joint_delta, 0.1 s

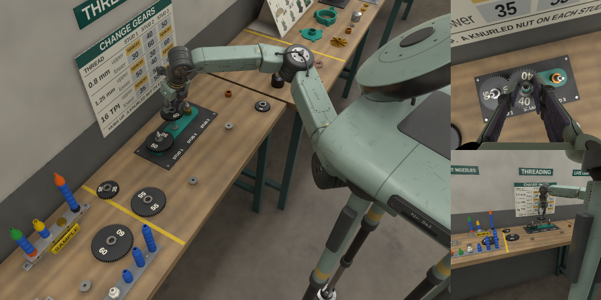R joints 35 105 -83 94 -91 85 58, 818 130 131, 34 1 -94, 5 -100 0, 28. Torso joints 619. Base. Camera -24 648 1015, 48 -44 -76, -68 -73 0

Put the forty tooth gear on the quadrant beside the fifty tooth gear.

R502497498504497497499488 B500500500
